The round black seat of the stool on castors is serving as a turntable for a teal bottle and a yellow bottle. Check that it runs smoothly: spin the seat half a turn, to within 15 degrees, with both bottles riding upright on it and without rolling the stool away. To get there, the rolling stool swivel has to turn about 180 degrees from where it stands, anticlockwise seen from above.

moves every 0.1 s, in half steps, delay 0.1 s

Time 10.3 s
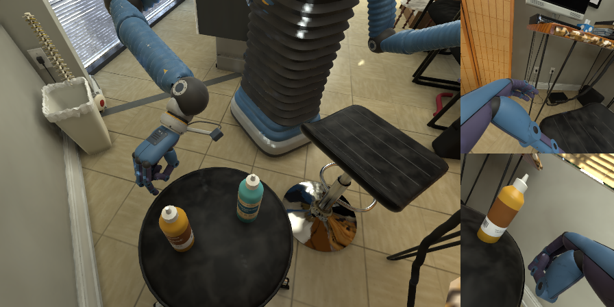C551 R457617320485593466437465431000t522547590i514547645m506534581r491532571e414564459 L681592382430558459448497585116t515527639i523389642m506389642r489389637e687623529

R487446577e481498571
R486456582e485504581
R485462585i500499500e488506583
R485468585e492508586
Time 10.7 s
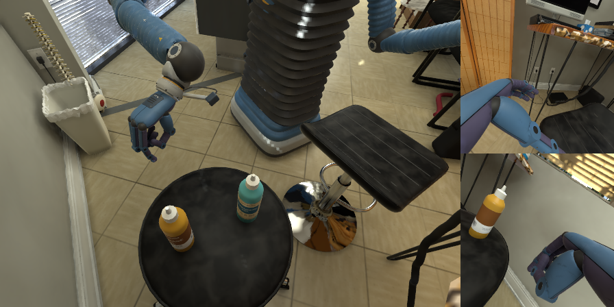C551 R454606337486593466437465431000t522547590i515543643m506534580r491532571e410563474 L682592382430558459447497585116t515527639i523389642m506389642r489389637e687622530

R487472581e496506581
R491478563e497502562
R493484543e498500540
R496492521
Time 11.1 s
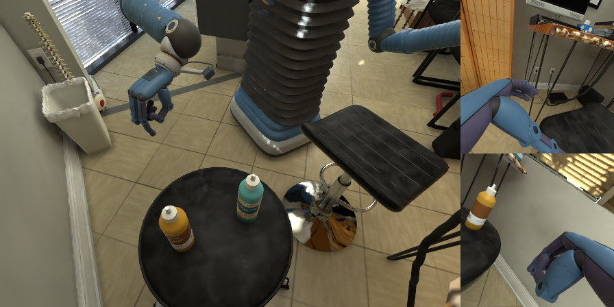C551 R451601352486593466437465431000t522547590i515542643m506534580r491532571e409564491 L682592382430558459447497585116t515527639i523389642m506389642r489389637e686622529

hold
hold
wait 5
Rt500500503i500504501m500500501
Rt499497522i498520504m500500510r500499506
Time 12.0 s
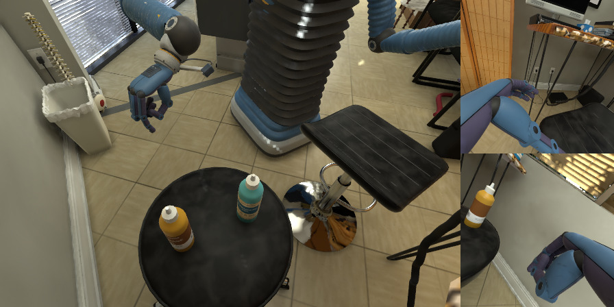C551 R451601353485593466437465431000t522547590i515542643m506534580r491532571e409564494 L681592382430558459448497585116t515527639i523389642m506389642r489389637e687623529

Rt496474546i500542505m498515538r499502528
Rt495444546i505555500m497548556r497531557
Rt495434523i504543496m499570545r498572557
Ri507527494m502550519r499572533
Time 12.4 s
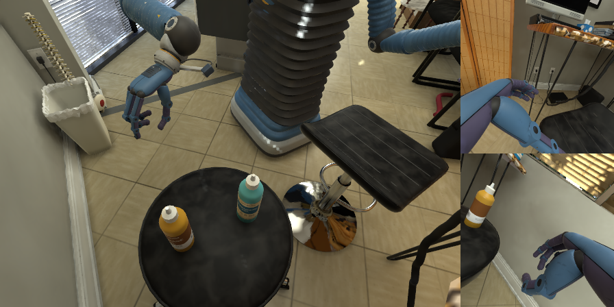C551 R451601353485593466437465431058t517507643i517594647m503565633r489547620e409564494 L681592382430558459448497585116t515527639i523389642m506389642r489389637e687623529

Rt499481496i505511497m502527502r501545507
Rt500494498m501513500r501517499
Rt500497499
Rr500503499
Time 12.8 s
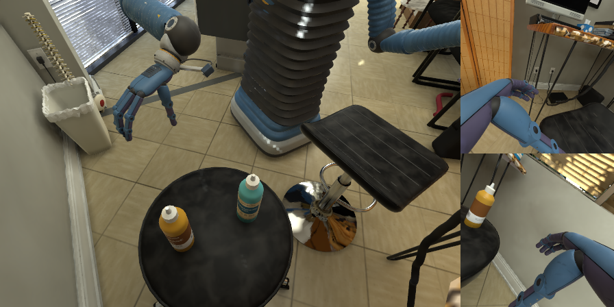C551 R451601353485593466437465431116t515475639i523611642m506609642r490610638e409564494 L681592382430558459448497585116t515527639i523389642m506389642r489389637e687623529

hold
hold
hold
hold
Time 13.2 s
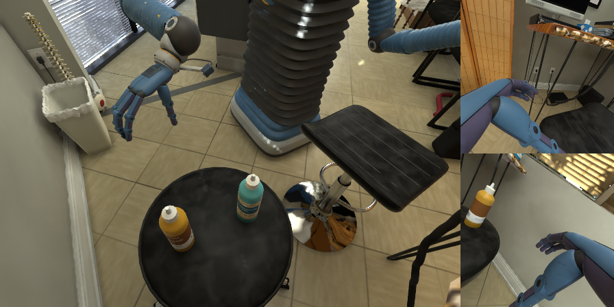C551 R451601353485593466437465431116t515473639i523611642m506611642r490612637e409564494 L681592382430558459448497585116t515527639i523389642m506389642r489389637e687623529

hold
hold
hold
hold
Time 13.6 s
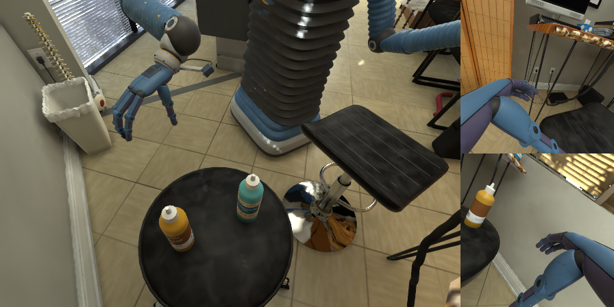C551 R451601353485593466437465431116t515473639i523611642m506611642r490612637e409564494 L681592382430558459448497585116t515527639i523389642m506389642r489389637e687623529

done
